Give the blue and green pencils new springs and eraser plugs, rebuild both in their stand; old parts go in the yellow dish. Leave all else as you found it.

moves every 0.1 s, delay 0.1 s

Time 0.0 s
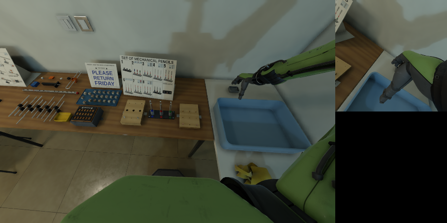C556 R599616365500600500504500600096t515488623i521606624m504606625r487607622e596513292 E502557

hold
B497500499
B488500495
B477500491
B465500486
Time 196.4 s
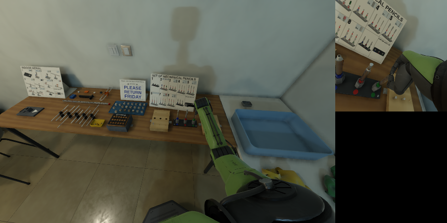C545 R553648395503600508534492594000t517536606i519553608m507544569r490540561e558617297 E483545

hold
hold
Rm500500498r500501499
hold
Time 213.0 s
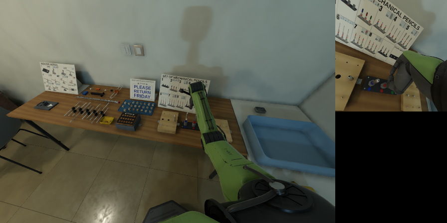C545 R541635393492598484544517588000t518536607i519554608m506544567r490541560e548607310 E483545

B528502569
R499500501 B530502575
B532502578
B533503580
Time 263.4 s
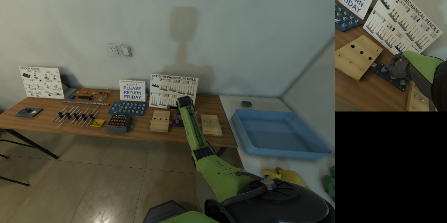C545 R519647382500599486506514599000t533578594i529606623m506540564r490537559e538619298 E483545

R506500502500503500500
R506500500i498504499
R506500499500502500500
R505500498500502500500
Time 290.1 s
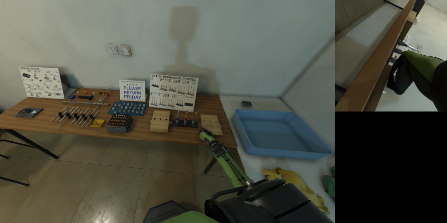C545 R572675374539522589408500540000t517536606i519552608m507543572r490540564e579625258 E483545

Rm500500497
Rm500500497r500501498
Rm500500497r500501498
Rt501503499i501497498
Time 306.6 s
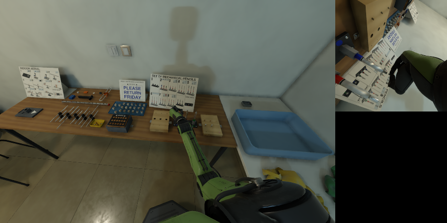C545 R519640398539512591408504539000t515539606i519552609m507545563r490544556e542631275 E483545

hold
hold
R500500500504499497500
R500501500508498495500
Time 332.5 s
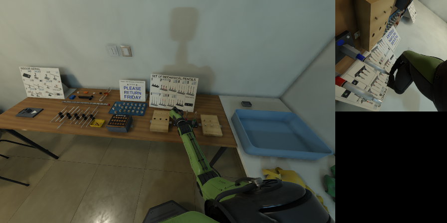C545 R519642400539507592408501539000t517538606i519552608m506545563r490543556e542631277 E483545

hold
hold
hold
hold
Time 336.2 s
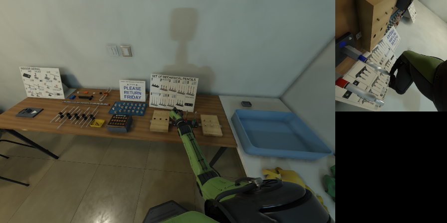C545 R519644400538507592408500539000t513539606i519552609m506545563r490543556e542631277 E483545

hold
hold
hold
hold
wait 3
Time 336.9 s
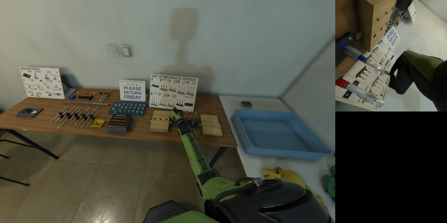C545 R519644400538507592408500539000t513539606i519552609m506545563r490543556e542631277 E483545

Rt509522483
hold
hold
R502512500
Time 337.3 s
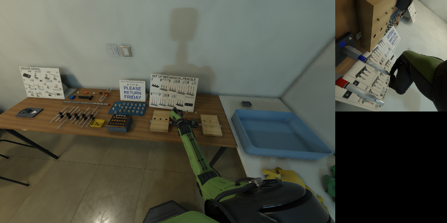C545 R519644400538507592408500539000t513539606i519552609m506545563r490543556e542631277 E483545

R502510500
R502508500
R501505500
R501503500
R501502500
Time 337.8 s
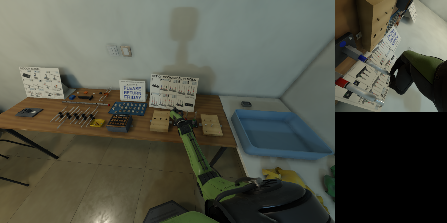C545 R519643399539508592408501539000t513539606i519552609m506545563r490543556e542631276 E483545

R501501500
hold
hold
hold
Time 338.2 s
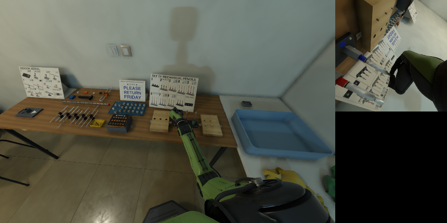C545 R519643399539508592408501539000t514539606i519552609m506545563r490543556e542632276 E483545

hold
hold
hold
hold
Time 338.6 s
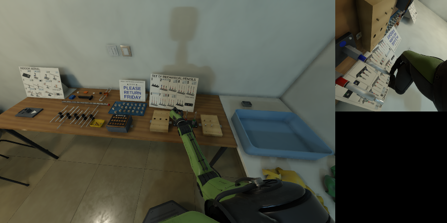C545 R519643399539508592408501539000t514539606i519552609m506545563r490543556e542631276 E483545

hold
hold
R500500500
R500499500
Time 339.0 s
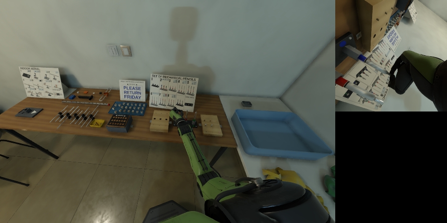C545 R519643399539508592408501539000t514539606i519552609m506545563r490543556e542632276 E483545

R500498500
R500497500
R500498500
hold
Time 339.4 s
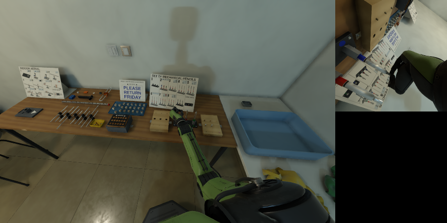C545 R519643399539508592408502539000t515539606i519552609m506545563r490543556e542632275 E483545

hold
Rt507519488i504481485
R500498500t507516490i504483487
Rt506514491i503485489
R500497500t506512492i503487490
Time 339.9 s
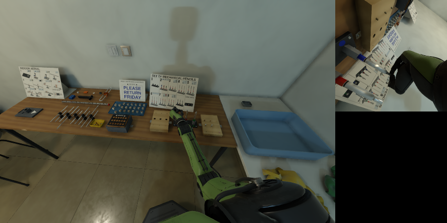C545 R519643399539508592408502539000t515539606i519552609m506545563r490543556e542631275 E483545

Rt506512493i503488491
Rt505511494i502489492
Rt504511495
Rt503510495i502489493
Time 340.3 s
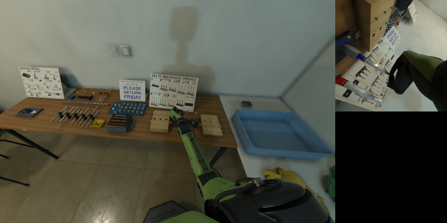C545 R519642399539508592408502539000t517538606i519552608m506545563r490543556e543631275 E483545

Ri502490493
hold
hold
hold
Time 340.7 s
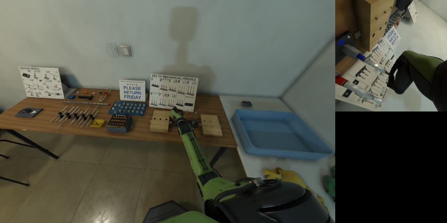C545 R519642399539508592408502539000t517538606i519552608m506545563r490543556e543631275 E483545

Rt503507497i502492495
R499500500t502506498i501494496
Rt502504498
R500500500i501495497
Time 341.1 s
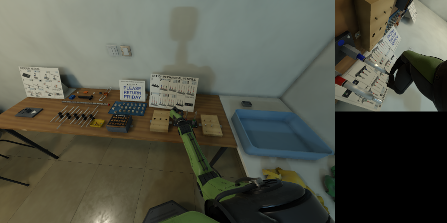C545 R519642399539508592408502539000t517538606i519552608m506545563r490543556e542631275 E483545

Rt501503499i501496497m500500501r500500501
Rm500500502r500499502
Rt501503499i501497498m500500503
Rt501502499r500499502
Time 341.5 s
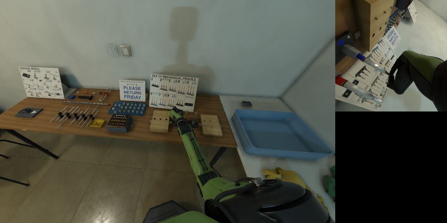C545 R519642399539508592408502539000t517537606i519552608m506545564r490543557e542631275 E483545

Rm500499502r500499502
Rm500499502
Rr500499502
Rm500500502
Rt500503499i500496498
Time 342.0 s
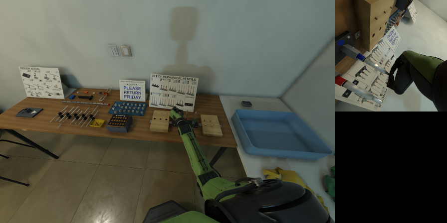C545 R519642399539508592408502539000t517537606i520552608m506544567r490541560e542631275 E483545

Rt501507497i501493496
Rt501508497i501492495m500500499r500501499
R500499500t501509496i502491494m500500498r500501498
hold
Rt501510495i502490493m500501498r500501498
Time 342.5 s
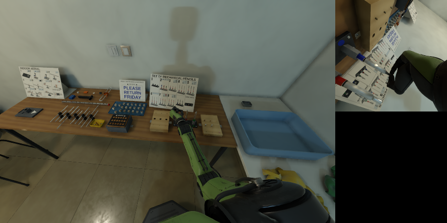C545 R519642399539508592408502539000t517537606i519552608m506544567r490542560e542632275 E483545

R500498500m500501498
Rt501511494i502489492m500501498r500501498
R500497500
hold
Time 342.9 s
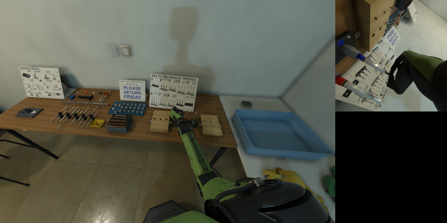C545 R519642399539508592408502539000t517538606i520552608m506545565r490543557e543632275 E483545

R499496500
Rm500500499r500500499
hold
hold
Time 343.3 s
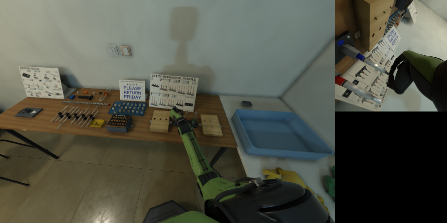C545 R519642399539509592408502539000t517538606i520552608m506545564r490543556e542631275 E483545

hold
R500498500
R500500500
hold
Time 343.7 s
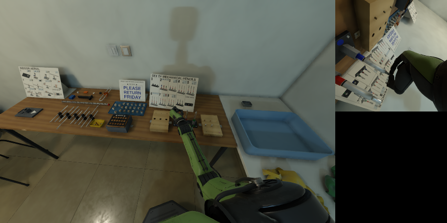C545 R519642399539508592408502539000t517538606i520552608m506545563r490543556e542631275 E483545

R500501499
hold
Rt500508496i501491494
Rt500503499i500497498
Rt500499500i500501500
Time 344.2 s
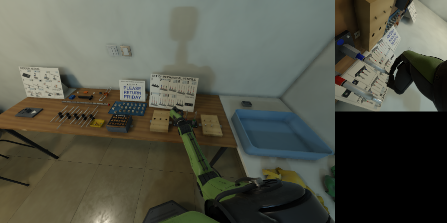C545 R519642399539508592408501539000t517538606i520552608m506545563r490543556e542631275 E483545

Rt501498500i501502500
Rt501496500i501503500
R500501500t500495500i500505500
Rt500491502i499510500m500499505r500498504
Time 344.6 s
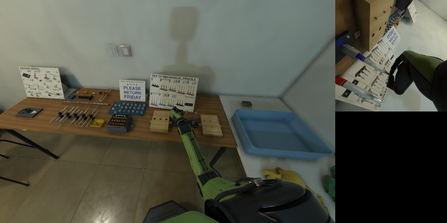C545 R519642399539508592408501539000t517536606i520554608m506545563r490543556e542631276 E483545

Rt500496500m500498507r500499505
Ri498505500m500498508r500499505
Rm500500506r500499506
hold
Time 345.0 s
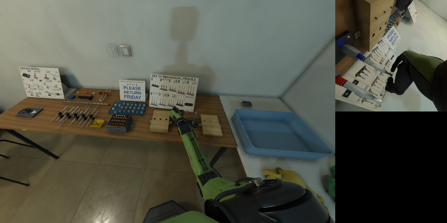C545 R519642399539508592408502539008t517530606i519564608m506543570r490542560e542631276 E483545

Rm500501502r500499504
hold
Rm500500501
Rr500500501
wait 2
R500497500
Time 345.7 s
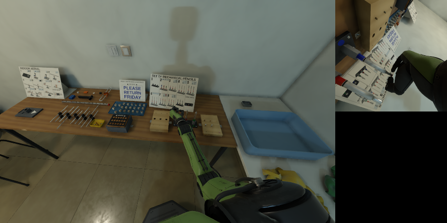C545 R519642399539508592408502539008t518530606i518563608m507543574r490540566e542631275 E483545

R500494500
R501492500
R502492499
R505494499
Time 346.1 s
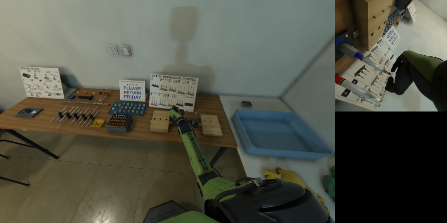C545 R519640399539508592408502539008t518530606i518563608m507543574r490540566e543631275 E483545

R508496498500500500500
R509498498
R508500498500500500500
R505502499
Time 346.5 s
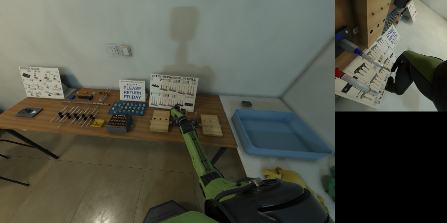C545 R522638398539508592408502539008t518530606i518563608m507543574r490540566e545632275 E483545

R502503500
R500503500
R500503500
hold
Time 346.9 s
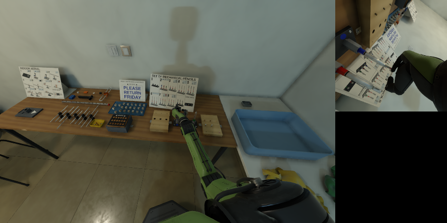C545 R523639398539508592408501539008t518530606i518563608m507543574r490540566e546632274 E483545

Ri500500499
hold
hold
hold
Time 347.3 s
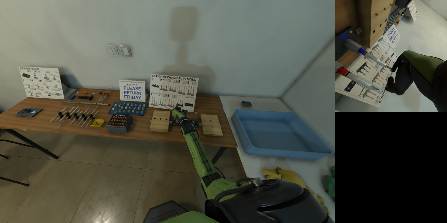C545 R523640398539508592408501539008t518530606i518564608m507543574r490540566e546632274 E483545

hold
R499501500
hold
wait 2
R500503500
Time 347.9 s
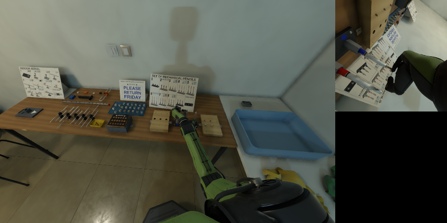C545 R523640398539508592408501539008t518530606i518564607m507543574r490540566e546632274 E483545

R500506500
R501507500
R501509500
R501511500i500499500
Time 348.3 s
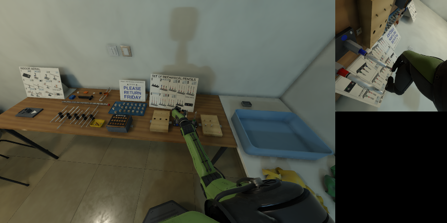C545 R523641398539507592408501539008t518530606i518564608m507543574r490540566e546632275 E483545

R501512500
R502513500
R502514500
Ri500497499
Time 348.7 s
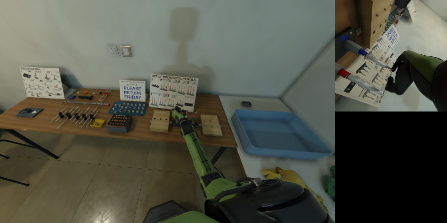C545 R523641399539507592408500539009t518530606i517565609m507543574r490540566e546632276 E483545

R502514500
Ri501496498
hold
hold
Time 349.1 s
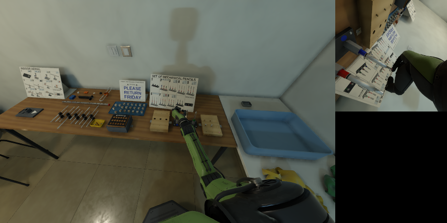C545 R523641399539507592408499539009t518530606i517565609m507543574r490540566e546632276 E483545

Ri501496498
R502513500i501495498
R501509500
R501506500
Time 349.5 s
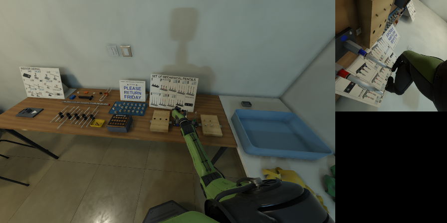C545 R523641399539507592408499539009t518530606i518564608m507543574r490540566e546632276 E483545

R501502501
R501500501
R501497500
R501495500
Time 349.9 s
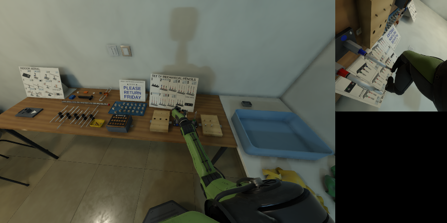C545 R523640398539508592408501539007t518530606i518562607m507543574r490540566e546632275 E483545

R500494500i500500499
R500494500i500502501
Ri499503501
hold
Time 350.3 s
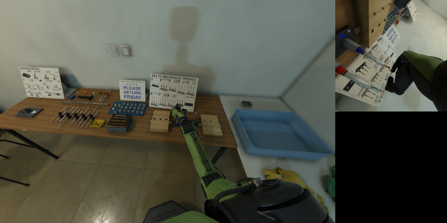C545 R523638398539508592408502539007t518530606i518562607m507544574r490540566e546632274 E483545

R500500500500500500500
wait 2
R500498500t500501500i500499500
R501496500t501505499i501496499m500500498r500500498
R509496497t500502500i500498500m499500500r501500500
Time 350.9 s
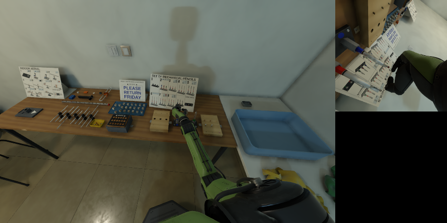C545 R523638398539508592408501540007t518531606i518563607m507544574r490540566e546632274 E483545

R520499492500501500500t500505498i501495498m500500498r500500498
R534500487t500499500i500499500m500500501r500500501
R543500485t500499501i500501501m500500501
R548499483499500501500
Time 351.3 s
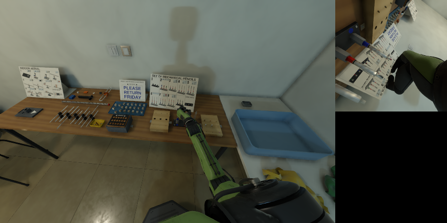C545 R534637394540508591408502540002t518534605i518559607m506543573r490540565e554631271 E483545

R550500483498499501500
R551502483497498501500
R550505484497497502500
R547514485496496502500
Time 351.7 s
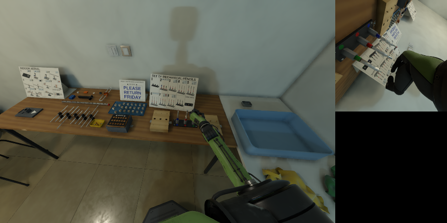C545 R555638386538512592408501538005t518533606i518562608m506543574r490540566e577625264 E483545

R544523486496496502500
R542528486496497502500
R541530486496498502500
R541531486496499501500
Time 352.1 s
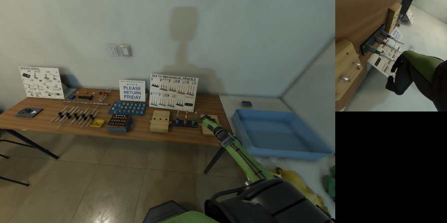C545 R573647380532519593406500533005t518533606i518562608m506543574r490540566e594615260 E483545

R540531486497500501500
R538529487
R533528488499502500500
R524526491499503500500
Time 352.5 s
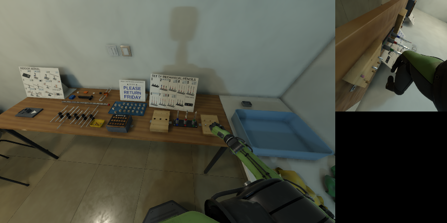C545 R590660374532522592405500533005t518533606i518562608m506543574r490540566e597612259 E483545

R515523495500504500500
R508518498500504500500
R503513500500503500500
R501506501
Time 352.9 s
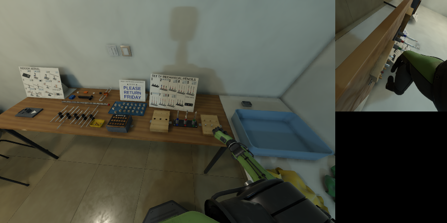C545 R596669372536523590407500537005t518533606i518562608m506543574r490540566e594615260 E483545

R500502500
hold
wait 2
R500506500500501500500
R500511500500503500500
